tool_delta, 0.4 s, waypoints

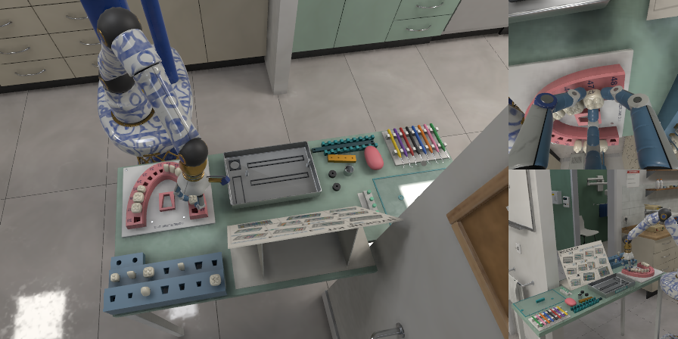R -186 972 451, -14 99 -4, -46 -10 -88, 26, tips 0 -21 146, 18 11 146, -19 11 147. Base. Camera 1030, 0 87 50, 100 0 0

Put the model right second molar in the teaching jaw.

R500499501500500500506t500496500i503502500m497501500 B500500500
